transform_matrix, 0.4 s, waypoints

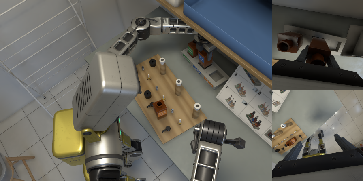R 379 -138 1209, 0 0 -100, 0 -100 0, 110. L 554 410 965, 10 -4 -99, 41 -91 8, 53. Base. Camera 242 -325 2049, -6 48 -88, 98 -12 -13
right matrix: 1.000 -0.001 0.000 0.379 -0.001 -1.000 0.001 -0.138 0.000 -0.001 -1.000 1.209; gripper: 0.110
left matrix: 0.907 0.407 0.104 0.554 0.413 -0.910 -0.042 0.410 0.078 0.081 -0.994 0.965; gripper: 0.053
base: 0.000 0.000 0.000

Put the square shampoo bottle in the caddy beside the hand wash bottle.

left matrix: 0.908 0.406 0.104 0.555 0.412 -0.910 -0.042 0.409 0.078 0.081 -0.994 0.959; gripper: 0.040
